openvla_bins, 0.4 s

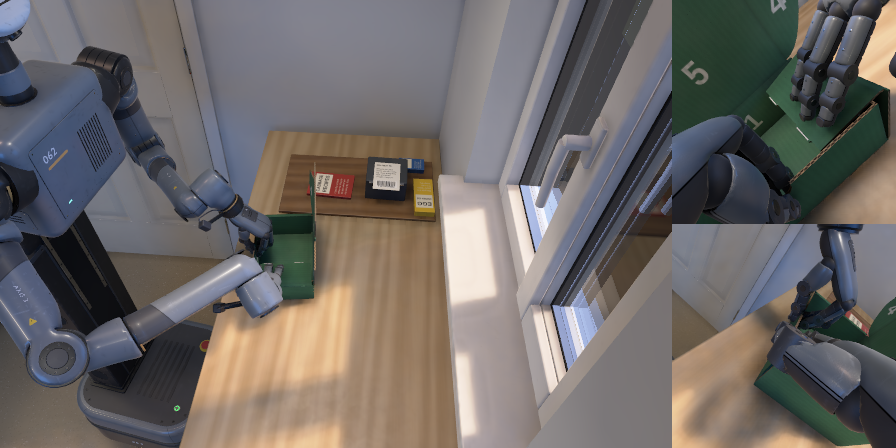R -171 195 1197, -1 67 74, -4 -74 67, 41, tips 66 91 68, 34 145 94, 6 151 102, -22 144 97. L -208 68 1314, -9 68 73, -99 -12 0, 0, tips 17 -39 124, 24 -53 125, 6 -51 123, -13 -49 121. Base. Camera 1896, 0 -67 -74

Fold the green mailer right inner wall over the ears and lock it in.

127 129 129 128 128 128 106 128 128 128 128 128 128 128 129 127 128 128 128 128 128 128 128 128 128 0 128 128 128 128 128 128 128 128 128 128 128 128 128 128 128
